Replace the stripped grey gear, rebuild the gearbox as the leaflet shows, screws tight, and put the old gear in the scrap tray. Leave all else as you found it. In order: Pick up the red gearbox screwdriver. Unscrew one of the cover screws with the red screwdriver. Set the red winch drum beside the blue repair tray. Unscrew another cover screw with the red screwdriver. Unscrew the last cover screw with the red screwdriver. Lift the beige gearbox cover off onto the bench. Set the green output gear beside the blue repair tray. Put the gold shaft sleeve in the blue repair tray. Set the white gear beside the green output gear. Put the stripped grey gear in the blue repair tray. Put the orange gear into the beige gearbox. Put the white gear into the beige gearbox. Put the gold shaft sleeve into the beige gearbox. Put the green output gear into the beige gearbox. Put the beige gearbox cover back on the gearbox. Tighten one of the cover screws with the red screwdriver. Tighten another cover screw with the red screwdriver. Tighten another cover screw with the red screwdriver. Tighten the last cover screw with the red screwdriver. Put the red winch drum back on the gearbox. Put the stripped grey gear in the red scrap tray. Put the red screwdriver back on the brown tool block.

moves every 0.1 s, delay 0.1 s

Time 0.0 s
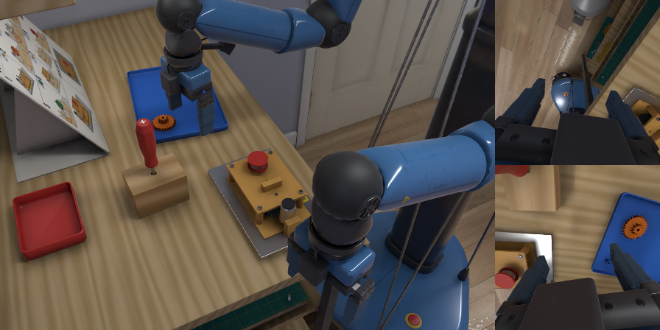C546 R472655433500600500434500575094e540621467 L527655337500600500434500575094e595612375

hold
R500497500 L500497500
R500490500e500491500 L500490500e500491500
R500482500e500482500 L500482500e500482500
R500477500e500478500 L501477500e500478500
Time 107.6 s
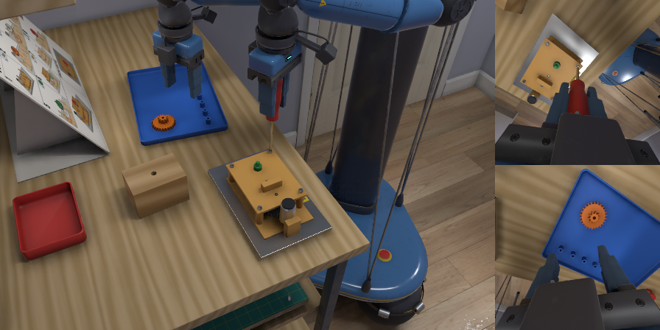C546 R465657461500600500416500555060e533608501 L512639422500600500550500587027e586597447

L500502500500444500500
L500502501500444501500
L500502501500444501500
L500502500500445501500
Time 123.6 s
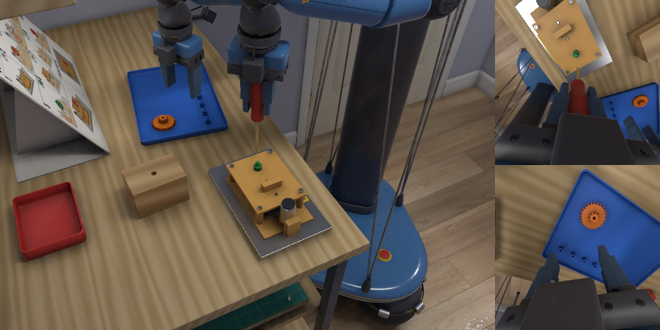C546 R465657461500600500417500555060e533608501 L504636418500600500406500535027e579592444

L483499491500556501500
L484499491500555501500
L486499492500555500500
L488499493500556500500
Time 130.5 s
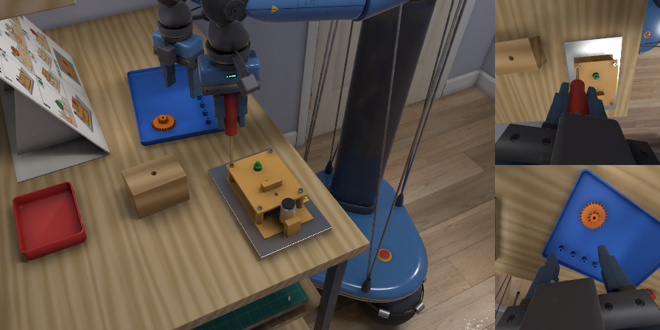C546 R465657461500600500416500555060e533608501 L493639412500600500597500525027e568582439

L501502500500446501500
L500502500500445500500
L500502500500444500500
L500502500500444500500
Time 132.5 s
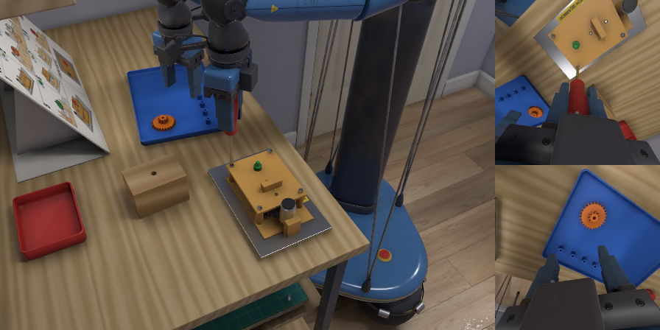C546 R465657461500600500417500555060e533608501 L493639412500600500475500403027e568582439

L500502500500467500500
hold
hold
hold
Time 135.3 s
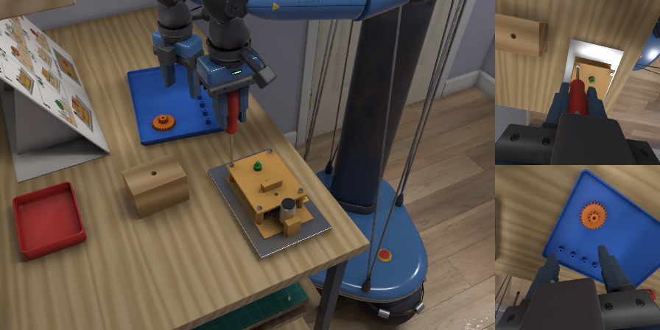C546 R465657461500600500417500555060e533608501 L493638412500600500593500538027e568582439

L500503500500529500500
L500503500500503500500
L500503500499489500500
L500502500499481500500
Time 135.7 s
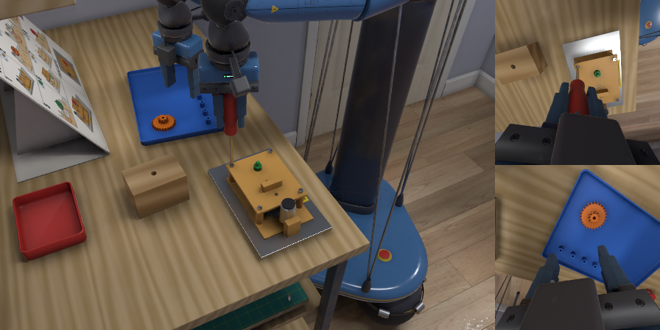C546 R465657461500600500417500555060e533608501 L493639412500600500600500507027e568582439

L501502500500466500500
L501502500500452501500
L501502500500446501500
L500502500500444500500
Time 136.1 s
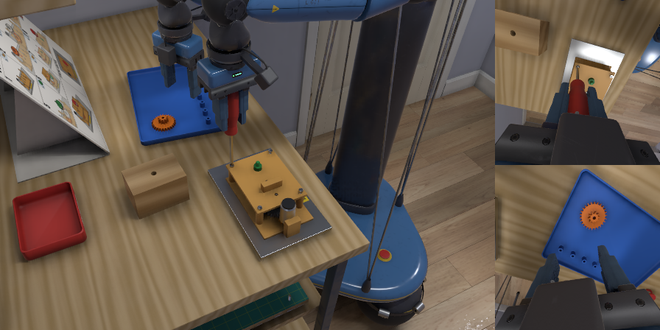C546 R465657461500600500417500555060e533608501 L493639412500600500580500560027e568582439

L500502500500444500500
L500502500500444500500
L500502500500444500500
L500502500500445501500
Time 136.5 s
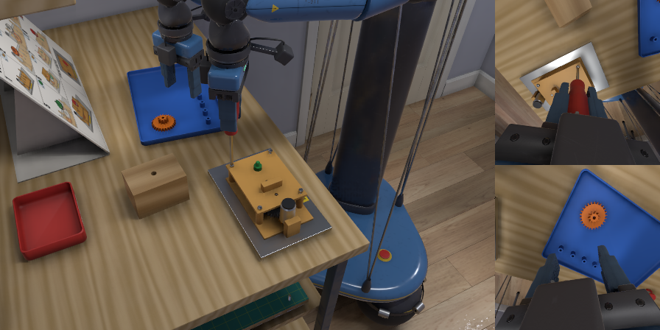C546 R465657461500600500417500555060e533608501 L493639412500600500507500600027e568582439

L500502500500445501500
L500502500500444501500
L500502500500444500500
L500502500500444500500
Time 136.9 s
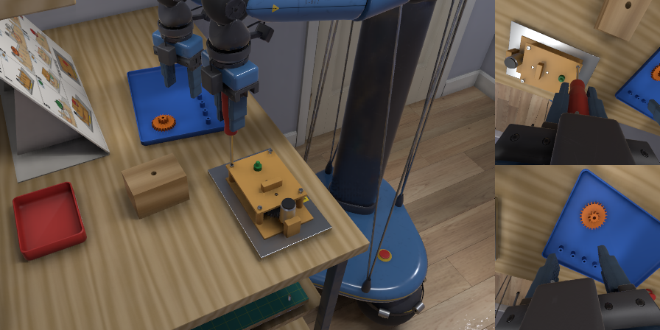C546 R465657461500600500417500555060e533608501 L493639412500600500430500572027e568582440

L500502500500444500500
L500502500500445501500
L500502500500444501500
L499502500500444501500
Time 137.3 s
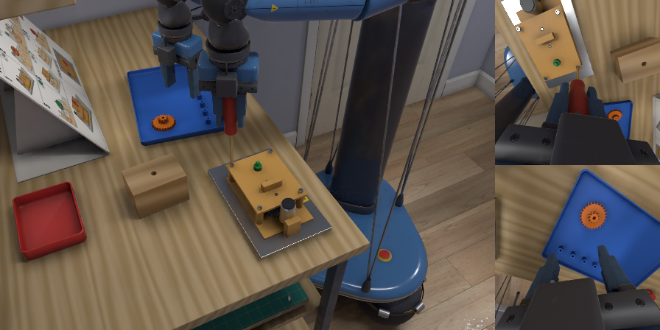C546 R465657461500600500417500555060e533608501 L493639413500600500400500495027e568582440

L499502500500445500500
L499502499500445500500
L500502499500444501500
L500502499500444501500
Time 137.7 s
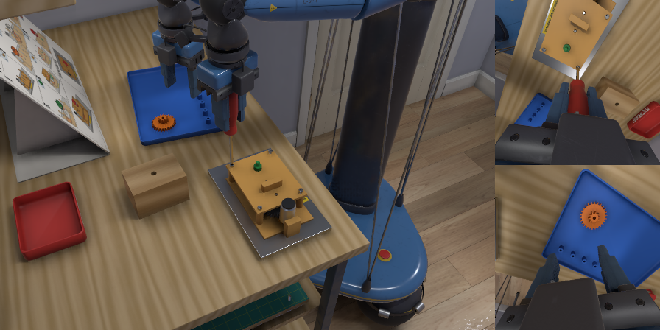C546 R465657461500600500417500555060e533608501 L492639412500600500437500422027e567581439

L500502500500444501500
L500502500500448500500
L500502500500468500500
L500502500500489500500
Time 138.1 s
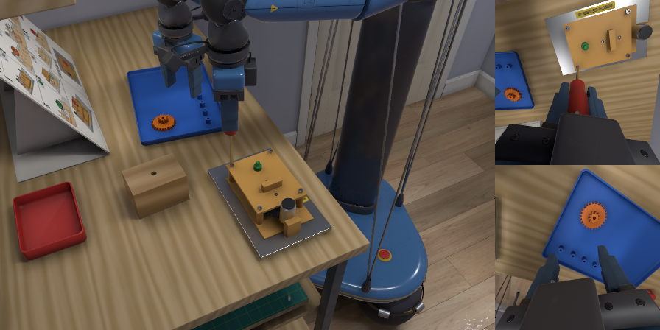C546 R465657461500600500417500555060e533608501 L492639412500600500509500400027e568582439

hold
hold
L500498500500502501500
L500495500500508501500
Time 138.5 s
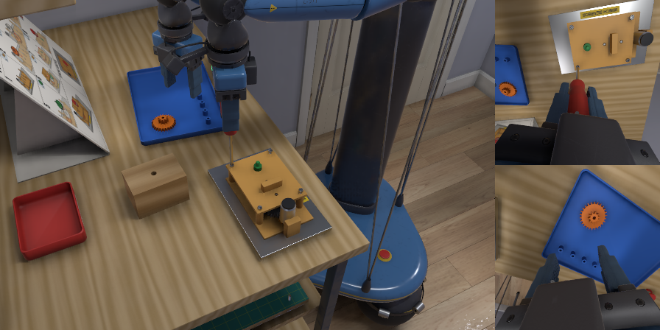C546 R465657461500600500417500555060e533608501 L492639412500600500513500401027e567582439

L500495500500528500500
L501497501500547500500
L500498501500555500500
L500500500500556500500
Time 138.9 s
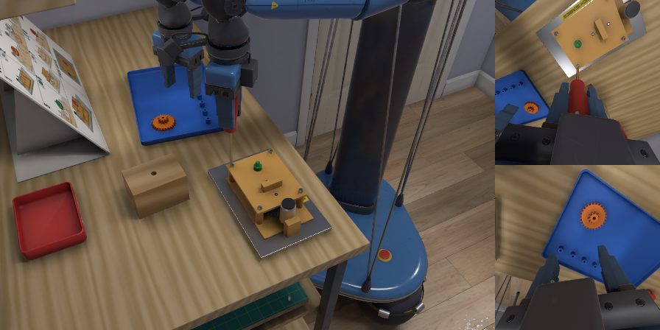C546 R465657461500600500417500555060e533608501 L493638412500600500462500407027e568582439

L500500500500556500500
L501499500500556500500
L501499500500557500500
L501500500500557500500
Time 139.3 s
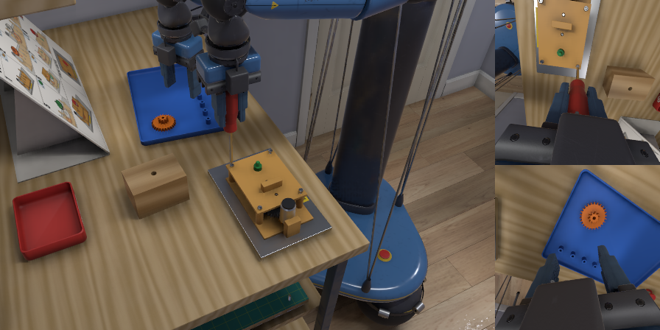C546 R465657461500600500417500555060e533608501 L493637412500600500405500470027e568582439

L501500501500556500500
L500499501500556500500
L500499500499557500500
L501500499499557500500
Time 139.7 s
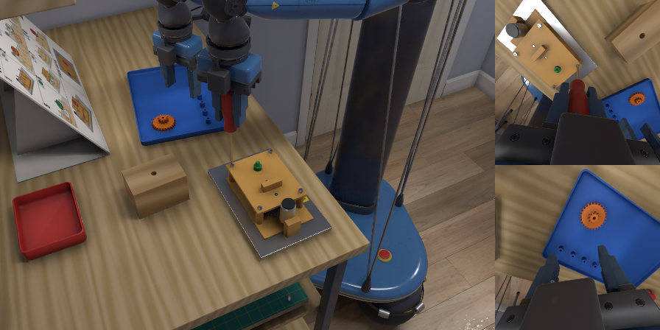C546 R465657461500600500417500555060e533608501 L493637413500600500416500554027e568582439

L501500500500557500500
L500499500500556500500
L500499499500556500500
L500500499500556500500
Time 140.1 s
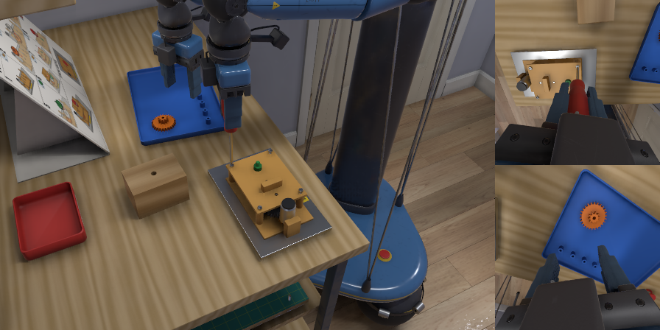C546 R465657461500600500417500555060e533608501 L493638412500600500487500599027e568582440

L500500500499557500500
L500499500499557500500
L500500500500556500500
L500501500500557500500
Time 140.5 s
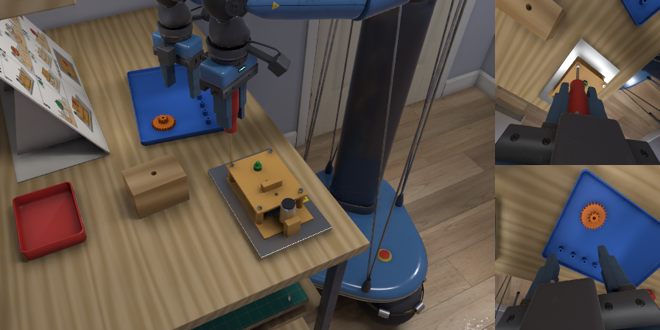C546 R465657461500600500417500555060e533608501 L493638412500600500568500573027e568582439

L500502500500557500500
L500503500499552500500
L500503500499528500500
L500503500500503500500
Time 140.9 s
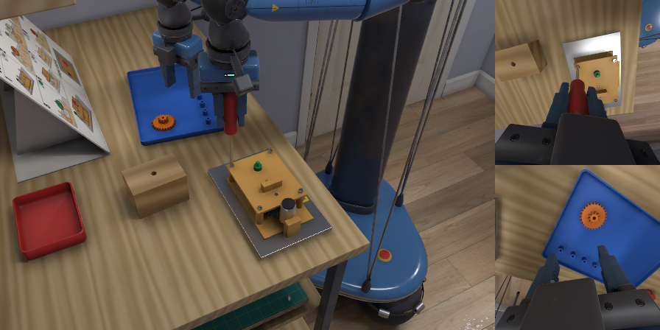C546 R465657461500600500417500555060e533608501 L493639412500600500600500504027e568582439

L500503500500489500500
L500502500500481500500
L500502500500466500500
L501502500500452500500
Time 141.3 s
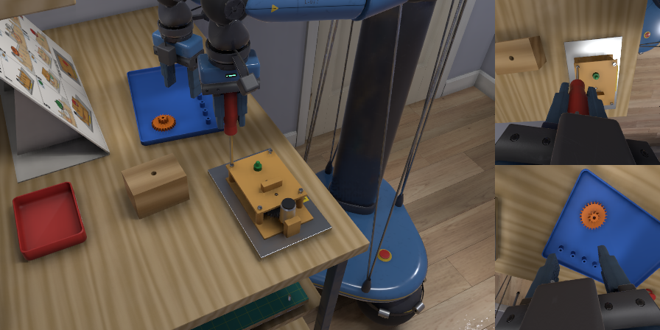C546 R465657461500600500416500555060e533608501 L493639412500600500597500525027e568582439

L501502500500445501500
L501502500500444501500
L500502500500444500500
L500502500500444500500
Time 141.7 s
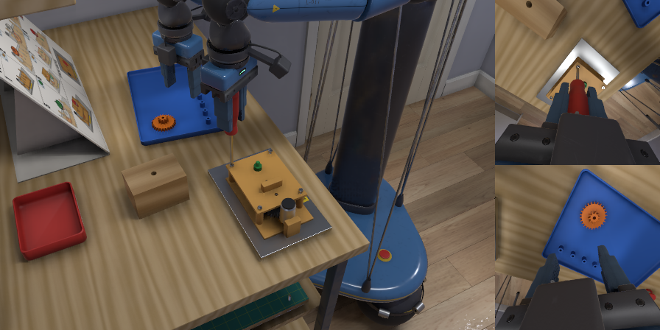C546 R465657461500600500417500555060e533608501 L493639412500600500548500588027e568582439

L500502500500445500500
L500502500500445500500
L500502500500444500500
L500502501500444501500
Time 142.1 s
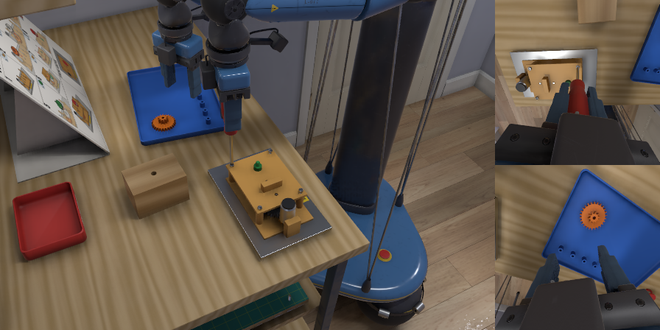C546 R465657461500600500417500555060e533608501 L493639412500600500466500594027e568582439

L500502501500444501500
L500502500500444501500
L499502500500444500500
L499502500500445500500
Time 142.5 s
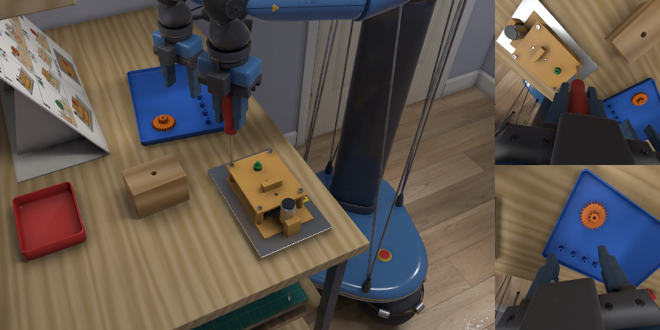C546 R465657461500600500416500555060e533608501 L493639413500600500407500536027e568582440

L500502500500445501500
L500502500500444501500
L500502500500444501500
L500502500500444501500
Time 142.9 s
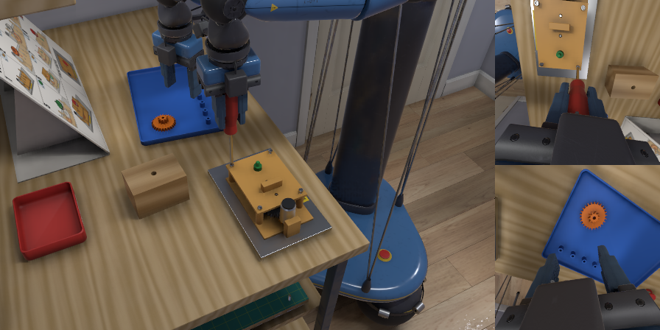C546 R465657461500600500417500555060e533608501 L493639413500600500411500455027e568582440

L499502499500444500500
L499502499500444500500
L500502499500444501500
L500502500500448501500
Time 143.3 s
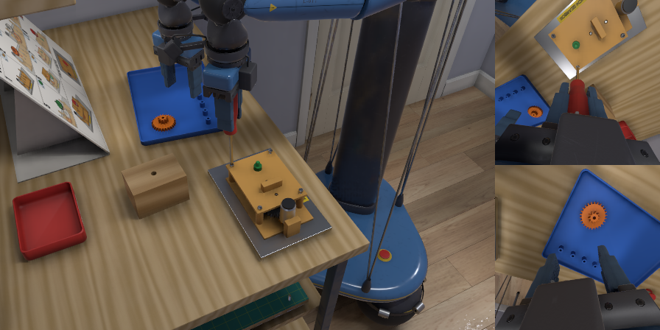C546 R465657461500600500417500555060e533608501 L492639412500600500475500403027e567581439

L500502500500468501500
L500502500500489500500
hold
hold
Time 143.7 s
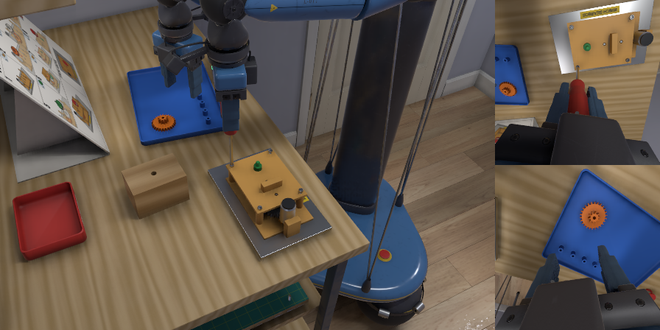C546 R465657461500600500417500555060e533608501 L492639412500600500514500401027e567582439

L500498500500502501500
L500495500500509501500
L500494500500528500500
L501497501500547500500
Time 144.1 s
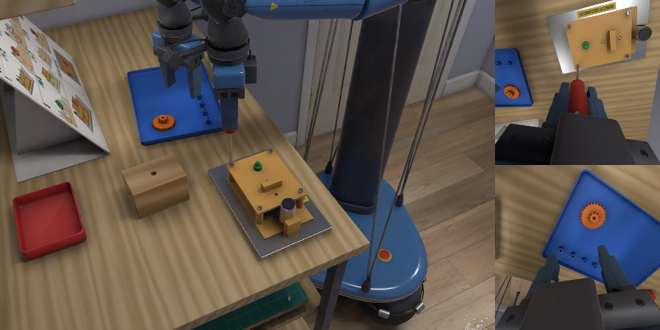C546 R465657461500600500417500555060e533608501 L492638412500600500501500400027e568582439

L500499501500554500500
L500500501500556500500
L500499500500557500500
L501500500500556500500
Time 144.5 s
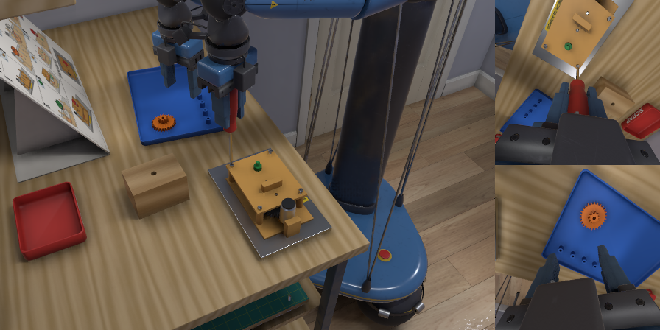C546 R465657461500600500417500555060e533608501 L492637413500600500426500432027e568582439

L501500500500556500500
L501500500500557500500
L501499500500556500500
L501499500500556500500
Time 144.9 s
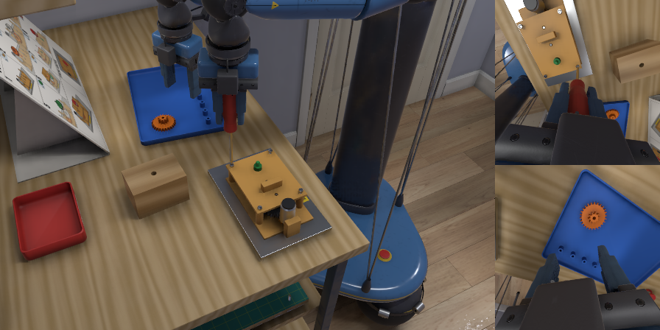C546 R465657461500600500417500555060e533608501 L493638412500600500401500513027e568582440

L500499500500557500500
L500500500500557500500
L500500500499556500500
L501499500499557500500
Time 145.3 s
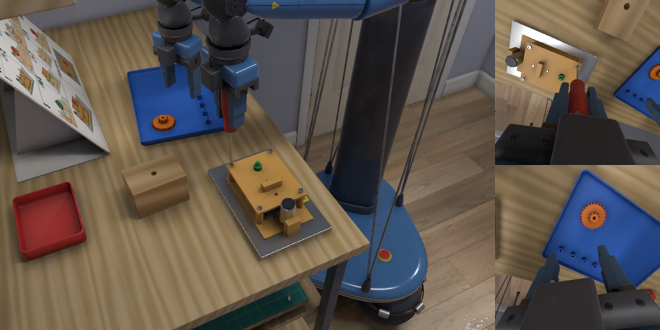C546 R465657461500600500417500555060e533608501 L493638412500600500446500584027e568582439

L501499500500557500500
L500500499500556500500
L500500499500556500500
L500500500500557500500
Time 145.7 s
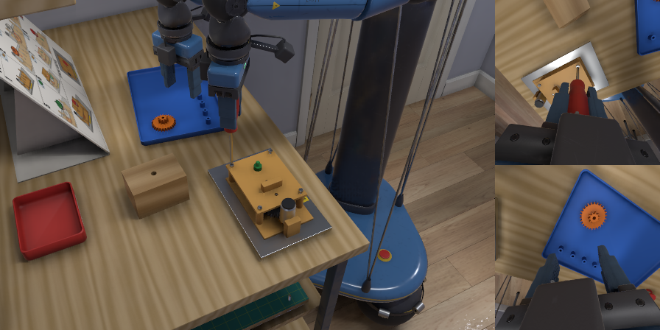C546 R465657461500600500417500555060e533608501 L493638412500600500530500595027e568582439

L500500500499557500500
L499500500499557500500
L500501500500556500500
L500503500500552500500
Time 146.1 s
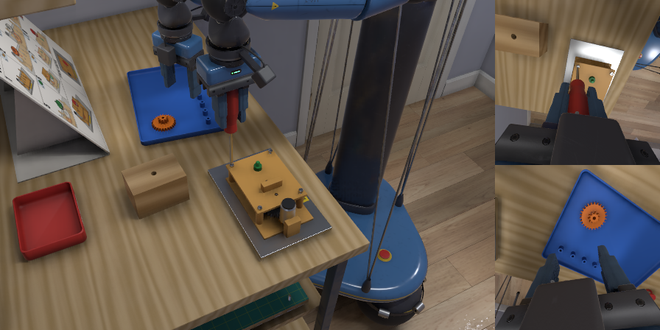C546 R465657461500600500417500555060e533608501 L493638412500600500593500537027e568582439

L500504500500528500500
L500503500500503500500
L500502500500489500500
L500502500500481500500
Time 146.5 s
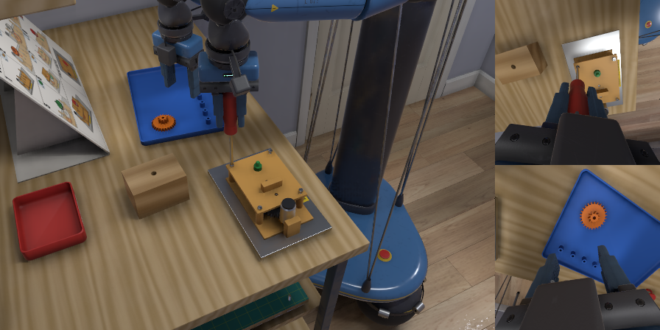C546 R465657461500600500417500555060e533608501 L493639412500600500600500507027e568582439

L500502500500466500500
L501502500500451501500
L501502500500445501500
L500502500500445500500
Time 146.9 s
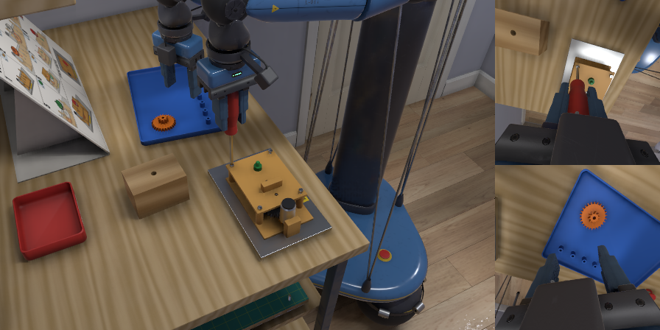C546 R465657461500600500416500555060e533608501 L493639412500600500580500561027e568582439

L500502501500445500500
L500502501500444500500
L500502501500444500500
L500502501500444500500
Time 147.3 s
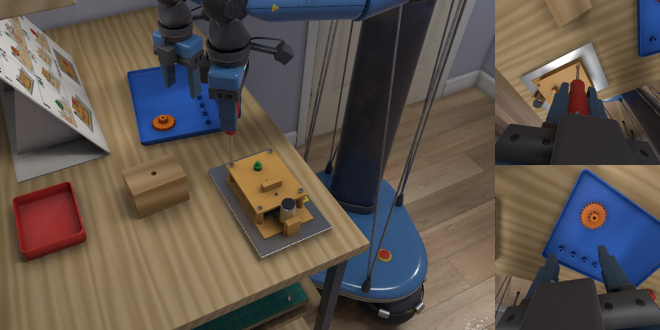C546 R465657461500600500417500555060e533608501 L493639412500600500507500600027e568582439

L500502500500444501500
L500502500500444501500
L500502500500444501500
L500502500500445500500
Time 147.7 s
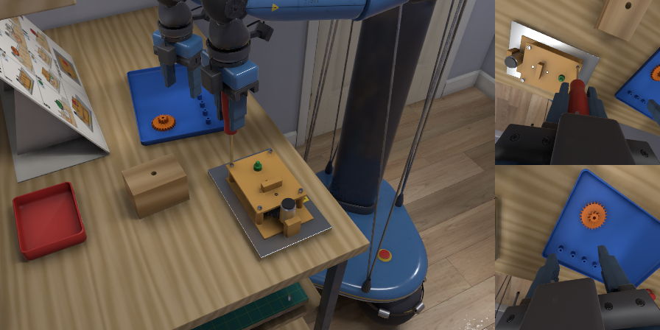C546 R465657461500600500417500555060e533608501 L493639412500600500430500571027e568582440

L499502500500445500500
L500502500500444501500
L500502500500444501500
L500502500500444501500
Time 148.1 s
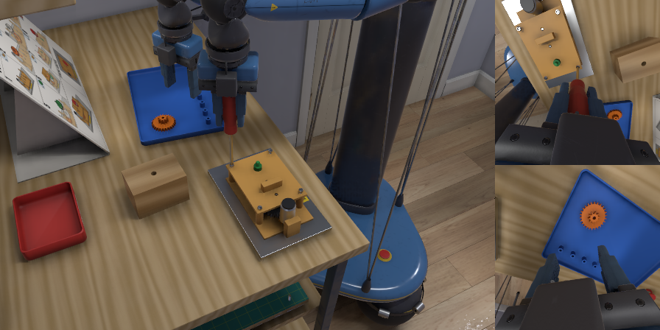C546 R465657461500600500417500555060e533608501 L493639413500600500400500495027e568582440

L499502500500444501500
L499502500500444500500
L499502499500445500500
L500502499500445501500
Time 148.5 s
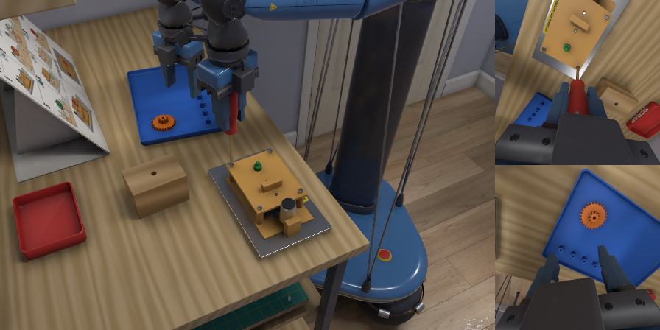C546 R465657461500600500417500555060e533608501 L492639412501600500438500422027e567582439

L500502499500444501500
L500502500500448501500
L500502500500468501500
L500502500500488500500
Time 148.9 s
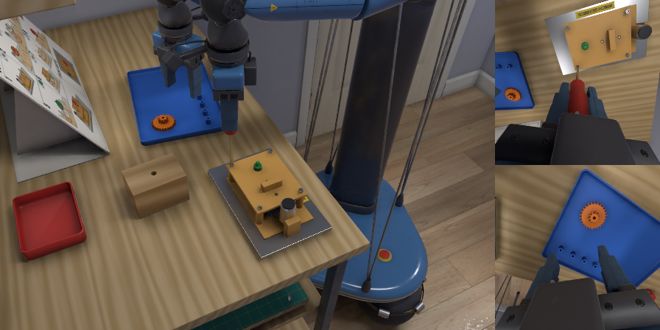C546 R465657461500600500416500555060e533608501 L492639412500600500509500400027e567582439

hold
hold
L500498500500503501500
L500495500500509501500
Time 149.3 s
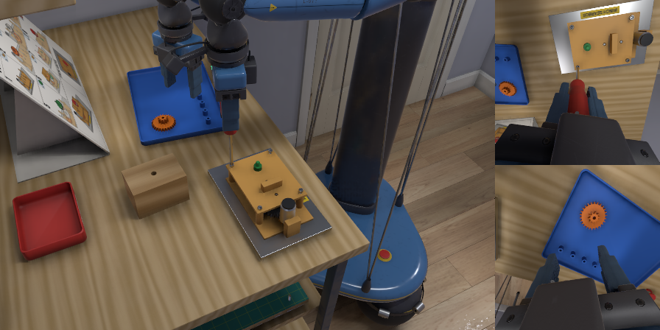C546 R465657461500600500417500555060e533608501 L492639412500600500513500401027e567581439

L500494500500527500500
L501498501500547500500
L500499501500555500500
L500499501500556500500
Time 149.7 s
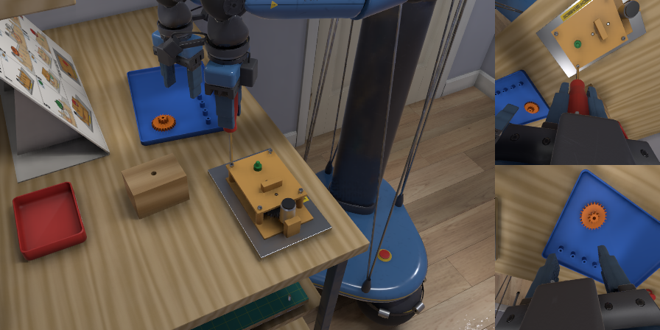C546 R465657461500600500417500555060e533608501 L493637412500600500462500408027e568582439

L500499500500556500500
L501500500500556500500
L501500500500557500500
L501500500500557500500
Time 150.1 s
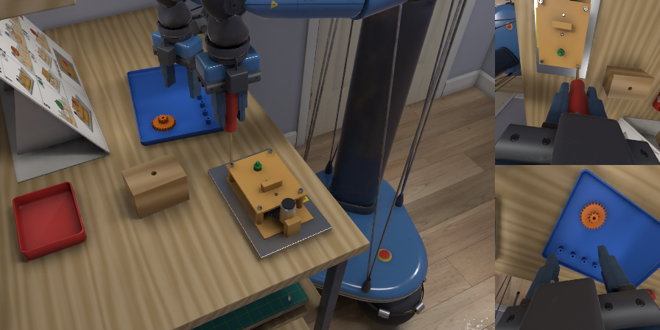C546 R465657461500600500417500555060e533608501 L493637412500600500405500470027e568582439

L501499500500556500500
L501499500500556500500
L500499500500557500500
L500500500500557500500
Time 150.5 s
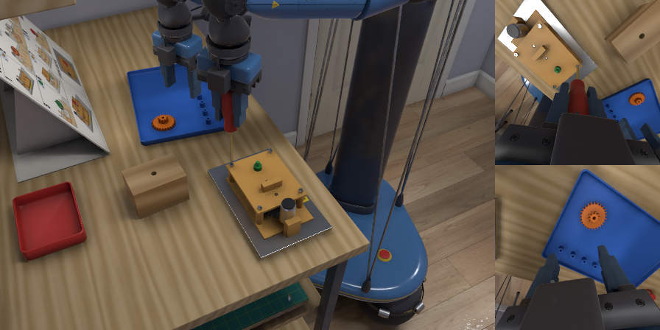C546 R465657461500600500417500555060e533608501 L493637412500600500416500554027e568582439

L500500500500556500500
L501500500499556500500
L501499500499557500500
L500499500500557500500
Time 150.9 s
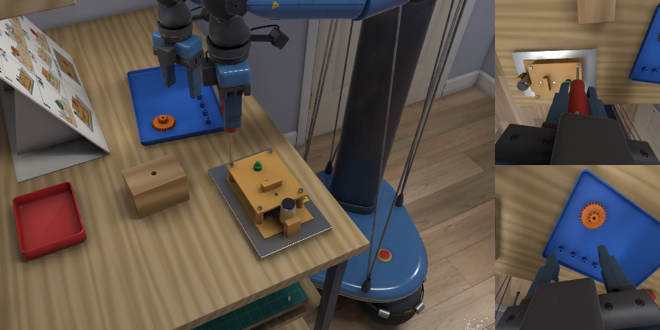C546 R465657461500600500417500555060e533608501 L493637412500600500487500599027e568582440

L500499499500556500500
L500500499500556500500
L500500500500557500500
L500500500499557500500
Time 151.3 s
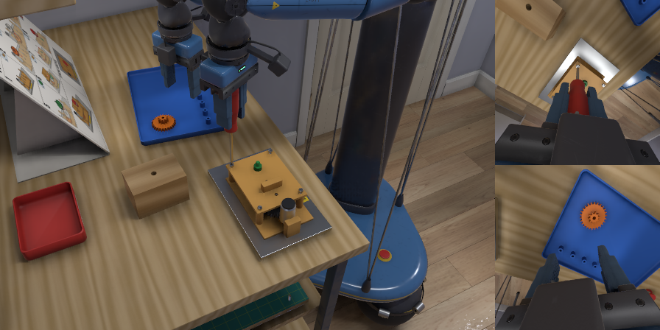C546 R465657461500600500417500555060e533608501 L493637412500600500568500573027e568582439

L500502500499556500500
L500504500500551500500
L499503500500528500500
L500502500500503500500
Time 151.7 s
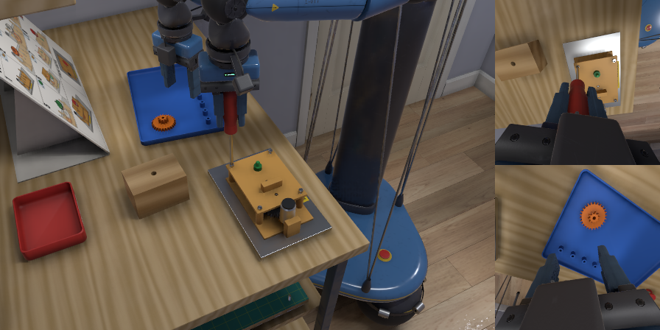C546 R465657461500600500417500555060e533608501 L493639412500600500600500504027e568582439

L500502500500490501500
L500502500500481501500
L500502500500466500500
L500502500500452500500
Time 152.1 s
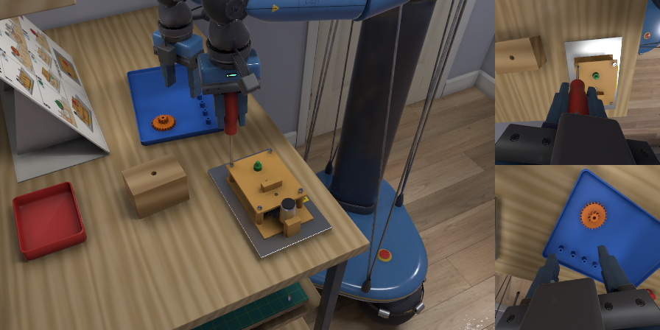C546 R465657461500600500416500555060e533608501 L493639412500600500597500526027e568582439

L500502500500446500500
L500502500500445500500
L501502501500444501500
L501502501500444501500
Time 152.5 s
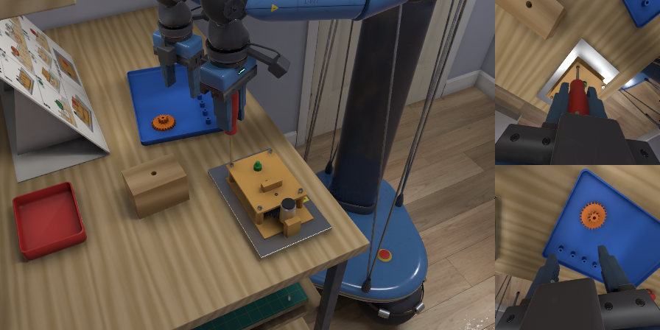C546 R465657461500600500417500555060e533608501 L493639412500600500548500588027e568582439

L500502501500445500500
L500502500500445500500
L500502500500444500500
L500502500500444501500
